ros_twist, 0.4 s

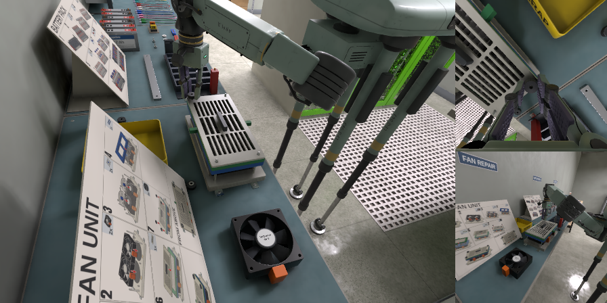R 631 -17 118, 0 0 -100, 75 -66 -1, 23. Base. Camera 768 625 513, -29 -65 -70, -94 31 9

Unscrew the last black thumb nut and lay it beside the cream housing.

twist: {linear: {x: -0.001, y: 0.000, z: 0.003}, angular: {x: 0.00, y: -0.01, z: 2.04}}
gripper: {position: 0.019}
cmd_vel: {linear: {x: 0.000, y: 0.000}, angular: {z: 0.000}}
